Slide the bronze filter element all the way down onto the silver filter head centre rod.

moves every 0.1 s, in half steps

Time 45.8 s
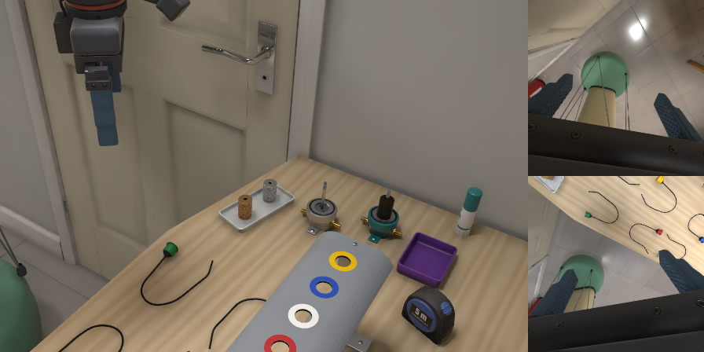C537 R456592401500600500516500401110e350502340 L389587531500600500516500401110e347426588

R496496502500500500460 L496498502
R494502500502500495460
R490514496507500486460
R485522495510500483460
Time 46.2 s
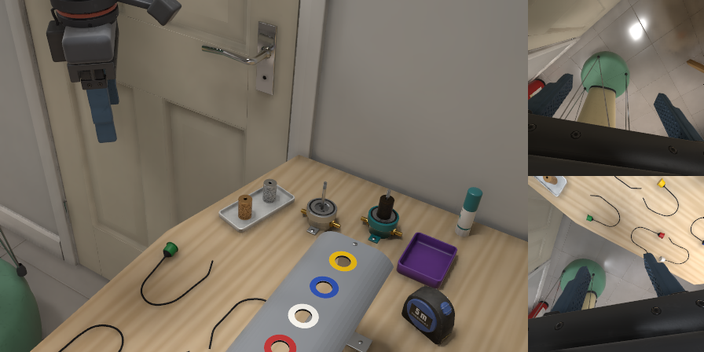C537 R455595401506600503516502401064e347507337 L389587531500600500516500401110e347426588

R486526497511500485480
R488526496508500488500
R488528498508500488500e477562481
R490526502507500486500e474542485 L500498504
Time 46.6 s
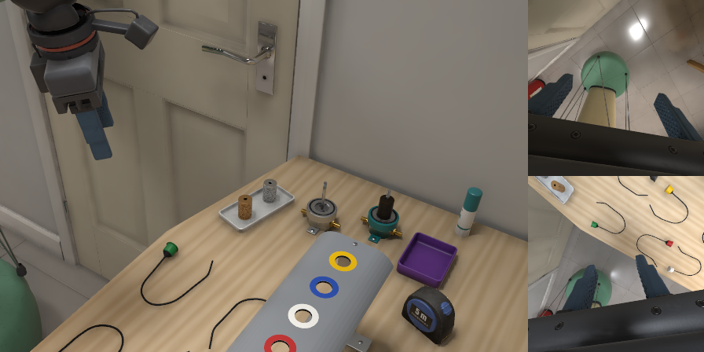C537 R454601400516598510517508402052e339523331 L389587531500600500516500401110e347426588

R495540513510500483500e478536488
R504568526514500475500e487542490
R521580541516500472500
R538572556518500469500
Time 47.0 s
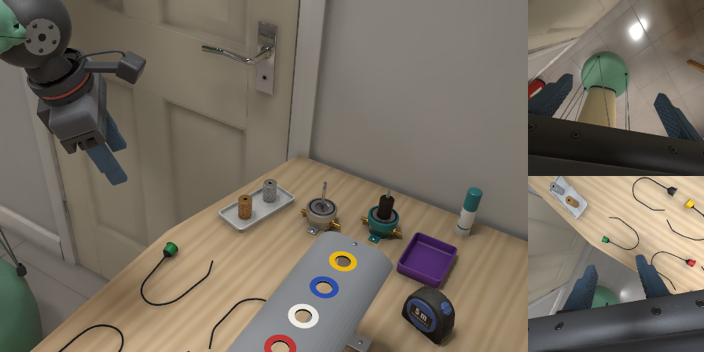C537 R457615407533592520519514403052e336530329 L389587532500600500516500401110e347426588

R545558557515500474500
R539538547e519694510
R530524537500502500500e531672522
R527514539496500506500
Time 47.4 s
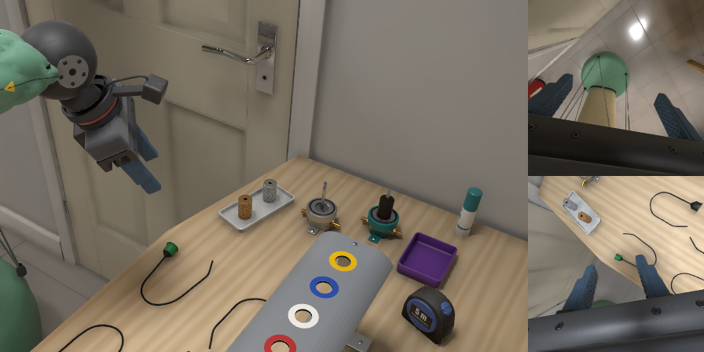C537 R465623414539589524520518404052e339564330 L389587531500600500516500401110e347426588

R524516538496500506500
R529522540493500509500
R538524545489500515500
R545526553489500520500
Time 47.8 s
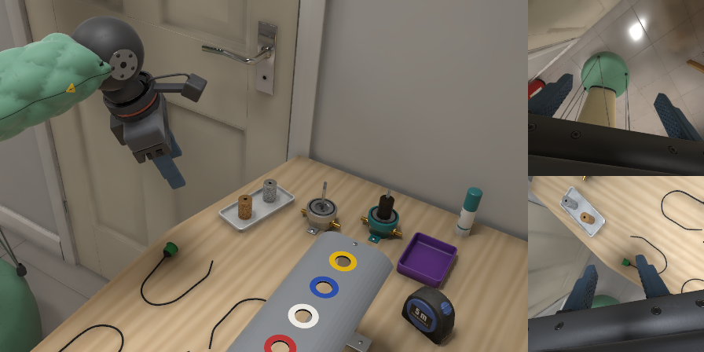C537 R473629424530593519519514403052e352589340 L389587532500600500516500401110e347426589

R553528561485500521500
R559532571482500525500
R563534576481500527500
R563532576481500527500
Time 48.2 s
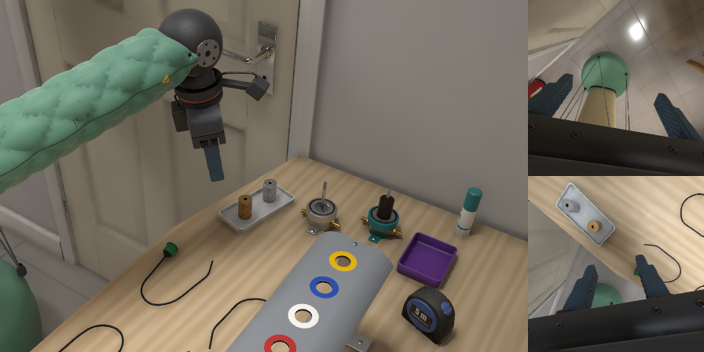C537 R487637439511599507517505402052e376605360 L389587531500600500516500401110e347426588

R560534573484500524500
R552536563488502518500
R538540545493502509500
R521538526
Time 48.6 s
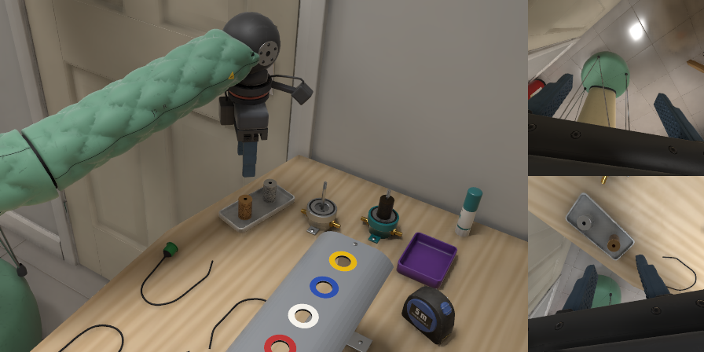C537 R497645451499600500516500401052e394611379 L389587532500600500516500401110e347426588

R506532510
R499522503
R498512501
hold
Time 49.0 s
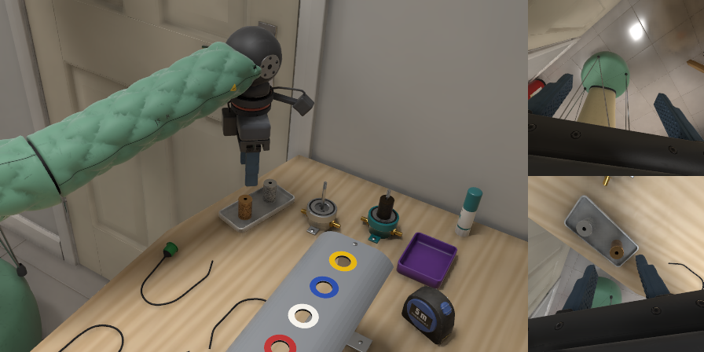C537 R498650451500600500516500401052e394613381 L389587531500600500516500401110e347426588

hold
hold
hold
hold
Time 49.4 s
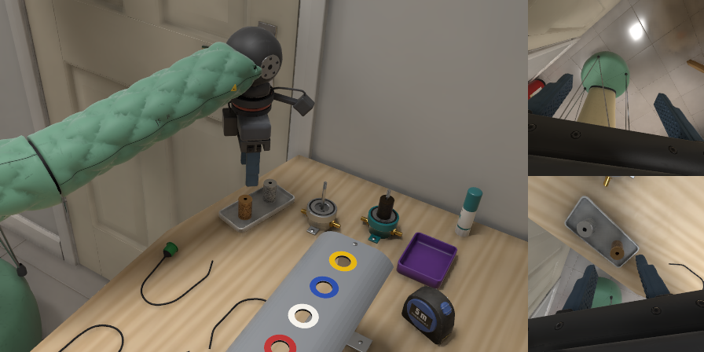C537 R498650452500600500516500401052e394613381 L389587531500600500516500401110e347426588

R496494500
R494492500
hold
R496494502
hold
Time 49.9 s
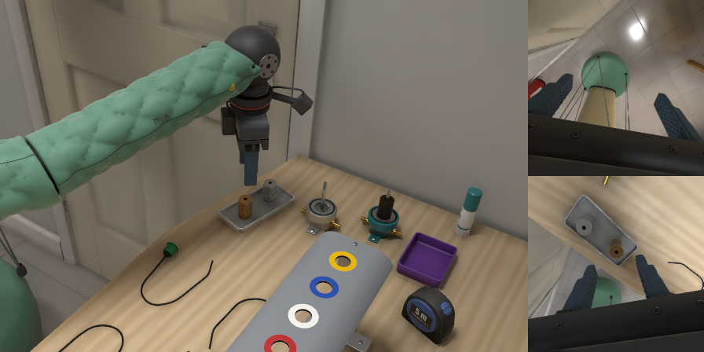C537 R497650451500600500516500401052e394613381 L389587531500600500516500401110e347426588

hold
R496508502
R496524500
R494546500
R494562500
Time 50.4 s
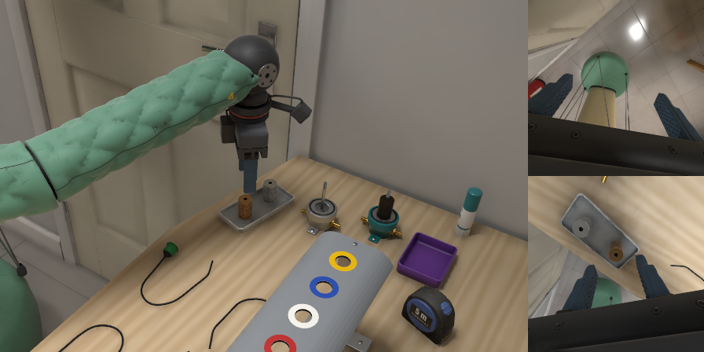C537 R497655451500600500516500401052e393615381 L389587531500600500516500401110e347426588

R494570502
R496562502
R496546502
R498524501
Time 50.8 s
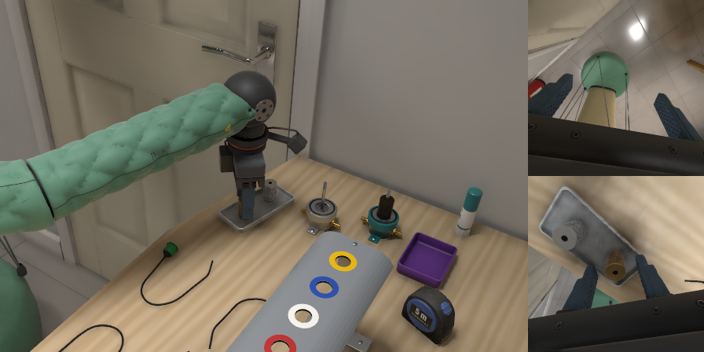C537 R497669451500600500516500401052e390620383 L389587531500600500516500401110e347426588

hold
R496500502
R498496501
hold
hold
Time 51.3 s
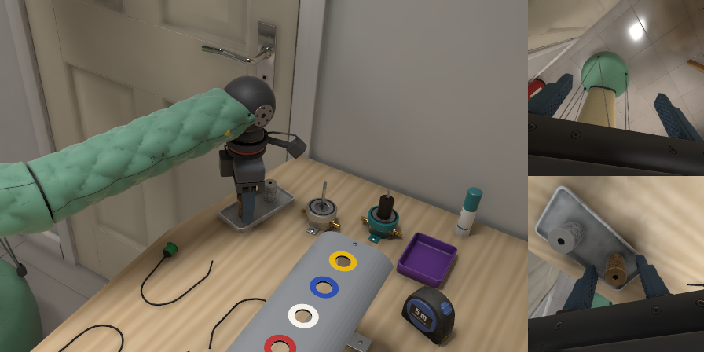C537 R497670451500600500516500401052e390620383 L389587531500600500516500401110e347426588

hold
R499496503
R500496504
hold
hold
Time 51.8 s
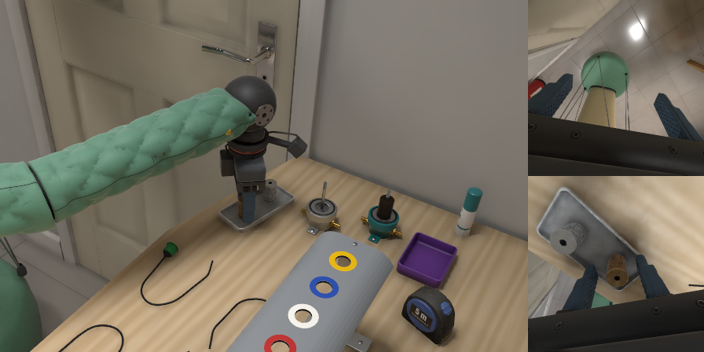C537 R497670451500600500516500401052e390620383 L389587531500600500516500401110e347426588

hold
R496496502500500500460
R496496502500500500460
R498496501500500500460
R498496501500500500467
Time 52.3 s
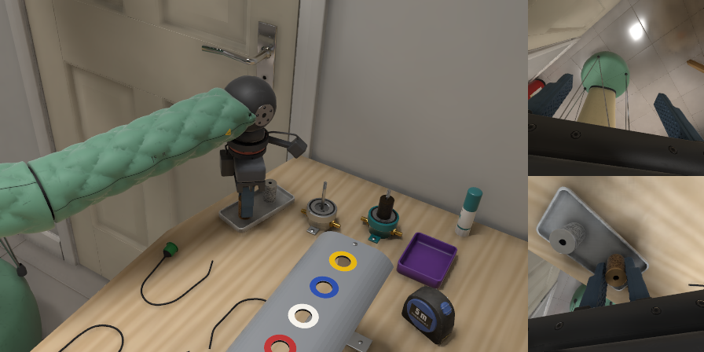C537 R497670451500600500516500401024e390620383 L389587531500600500516500401110e347426588

hold
hold
R498490501
R498476501
R498452501e515482500
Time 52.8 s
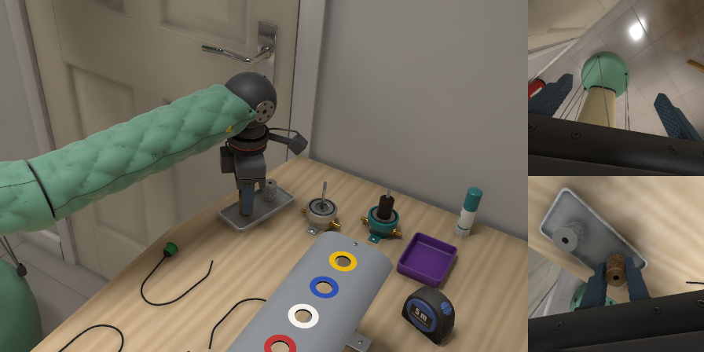C537 R497668451500600500516500401024e390620383 L389587531500600500516500401110e347426588

R497428503
R503406503
R513398501
R538404497
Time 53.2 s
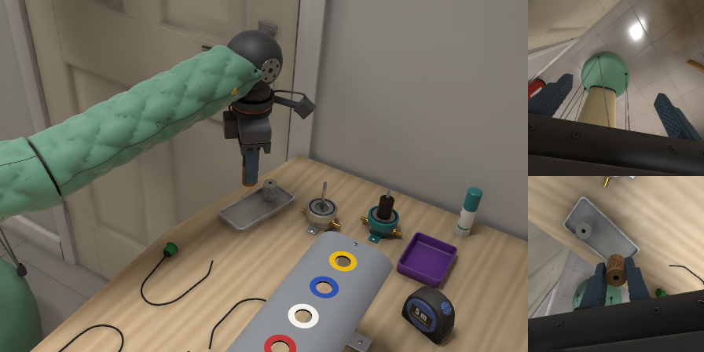C537 R499649451500600500516500401024e394614381 L389587531500600500516500401110e347426588

R568424496
R588452499
R604472496
R600490496
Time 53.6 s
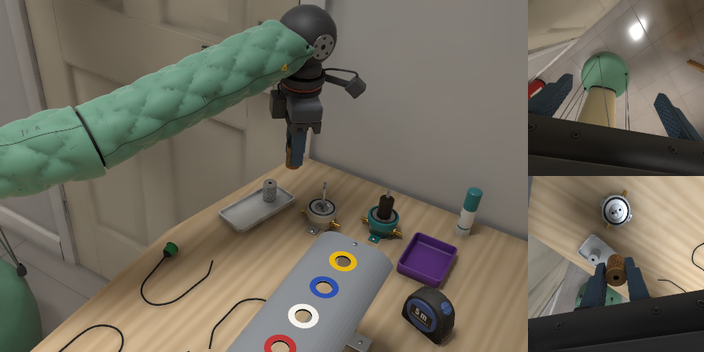C537 R519640450499600501516501401024e406607392 L389587531500600500516500401110e347426588

R586498495
R561504497
R530512499
R507518501
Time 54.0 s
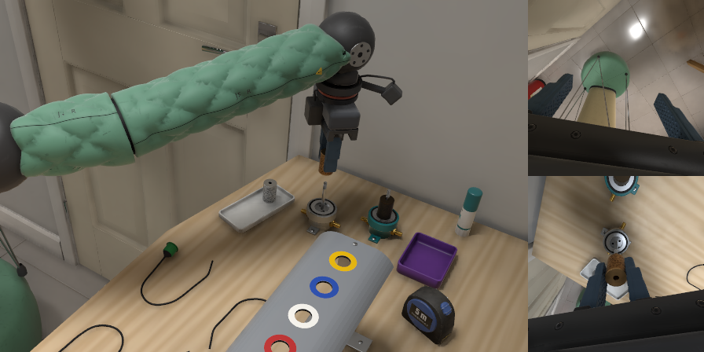C537 R531643449500600500516501401024e414603401 L389587531500600500516500401110e346426587

R500516500
R498510501 L498498501
hold
hold
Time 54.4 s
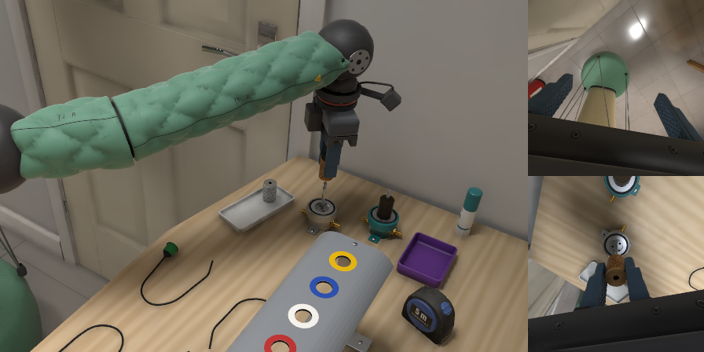C537 R531645449500600500516500401024e414604402 L389587531500600500516500401110e347426588

hold
R496496502
hold
hold
R496496500
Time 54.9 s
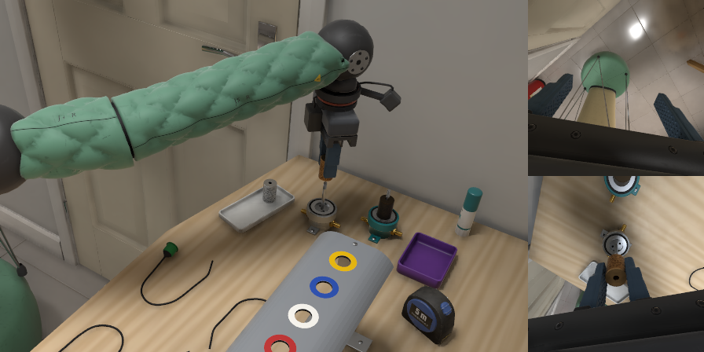C537 R531645449500600500516500401024e414604401 L389587531500600500516500401110e347426588

hold
hold
hold
R499500503
R499504503
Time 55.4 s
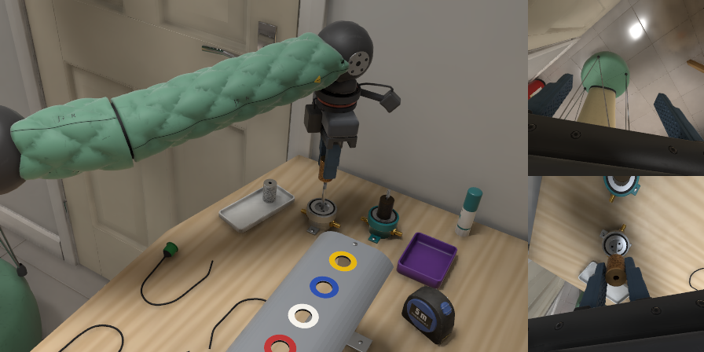C537 R531646449500600500516500401024e414605401 L389587531500600500516500401110e347426588

R499506503
R499506503
R498506501
R496504502
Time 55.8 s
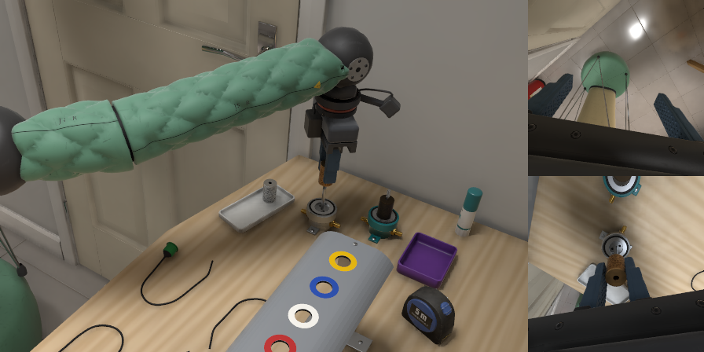C537 R531648449500600500516500401024e414605402 L389587531500600500516500401110e347426588

R496506502
R496508502
hold
hold
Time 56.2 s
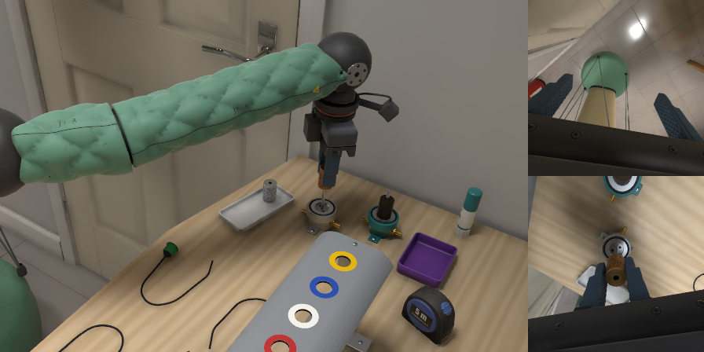C537 R531650449500600500516500401024e413606402 L389587531500600500516500401110e347426588

hold
R496504502
R496516502e511498515
R496526502
R498532501
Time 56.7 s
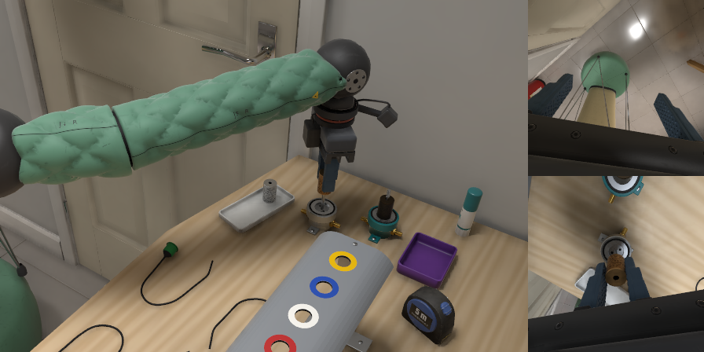C537 R531653449500600500516500401024e413606402 L389587531500600500516500401110e347426588

R498536501
R496534502
R496526502
R496524502
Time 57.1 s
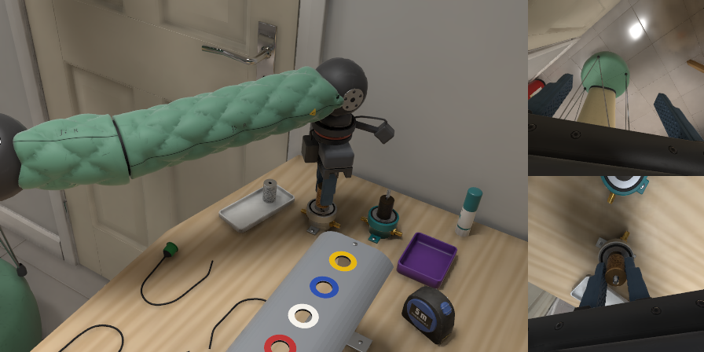C537 R531661449500600500516501401024e412609403 L389587531500600500516500401110e347426588

R496512502
R496506502
hold
hold
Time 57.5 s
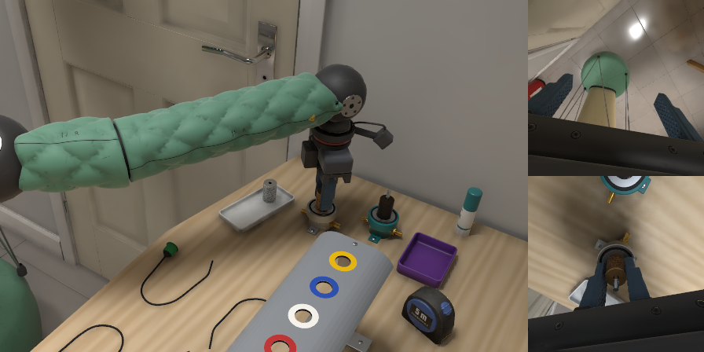C537 R531663449500600501516500401024e412610404 L389587531500600500516500401110e347426588

hold
R498502501498500501528
hold
hold
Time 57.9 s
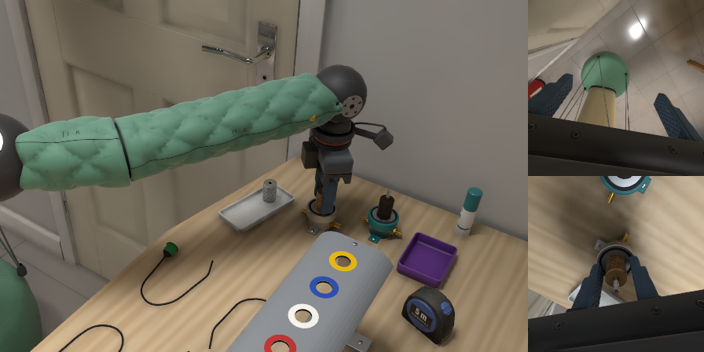C537 R531664449500600500516500401047e412610404 L389587531500600500516500401110e347426588

R496496502
R496492502
R496480502
R496464502
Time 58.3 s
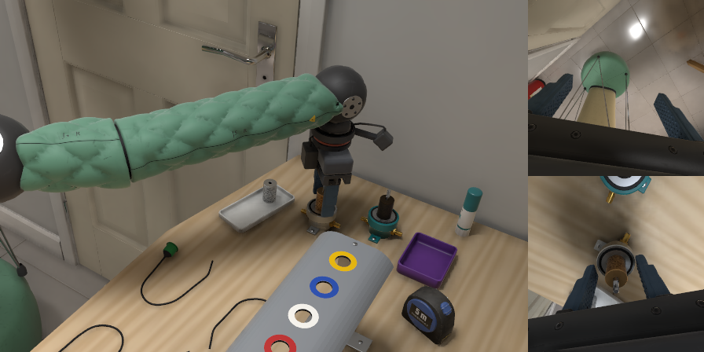C537 R531663449500600500516500401052e412610404 L389587531500600500516500401110e346426588

R498438501
R498418501
R499408503
R497408503
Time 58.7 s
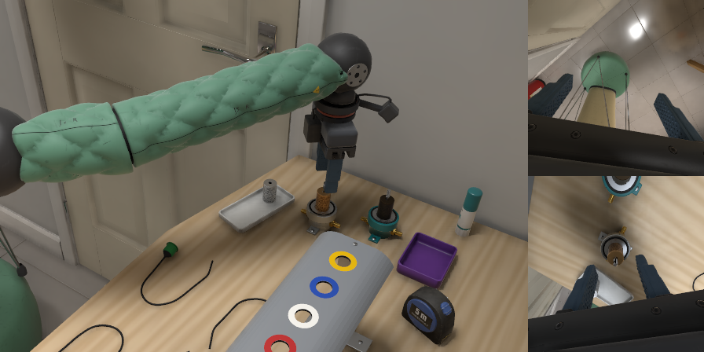C537 R531648449500600500516500401052e414605402 L389587531500600500516500401110e347426588

R496428502
R496454500
R498478501
hold
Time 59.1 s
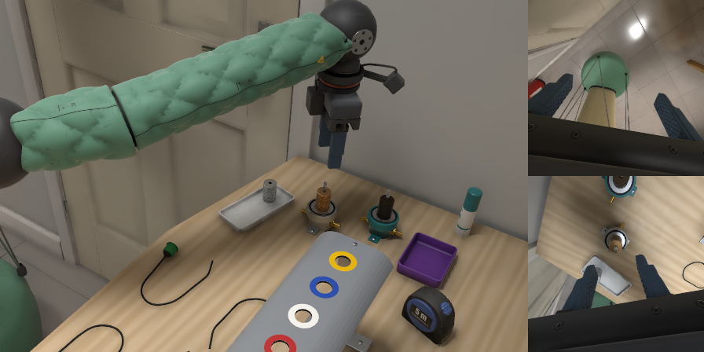C537 R531637449500600500516500401052e415601401 L389587531500600500516500401110e347426588

hold
hold
hold
R496494502
hold
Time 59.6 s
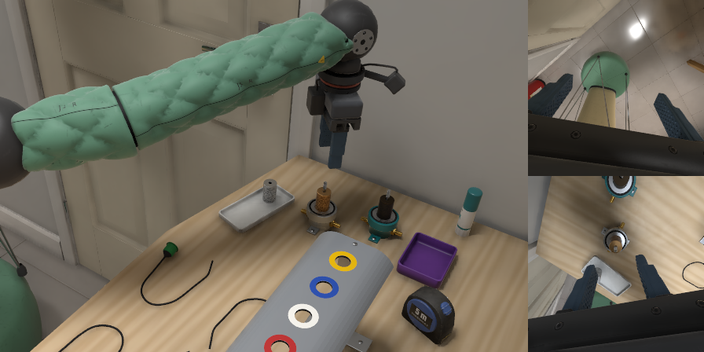C537 R531638449500600500516500401052e415601401 L389587531500600500516500401110e347426588

hold
hold
hold
hold
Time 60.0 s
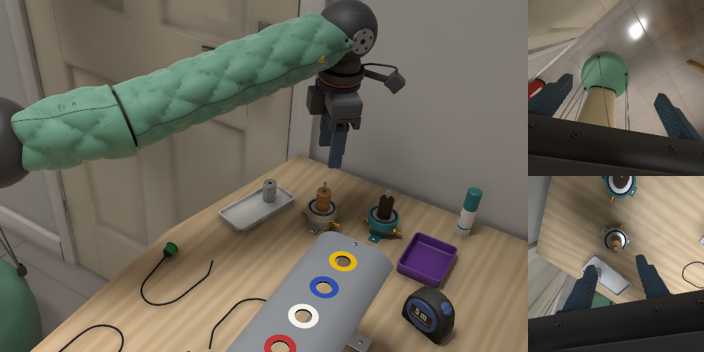C537 R531637449500600500516500401052e415601401 L389587531500600500516500401110e347426588

hold
hold
hold
hold
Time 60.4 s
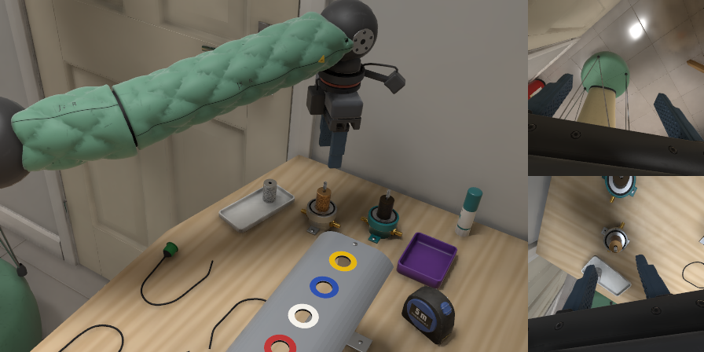C537 R531637449500600500516500401052e415601401 L389587531500600500516500401110e347426588

done
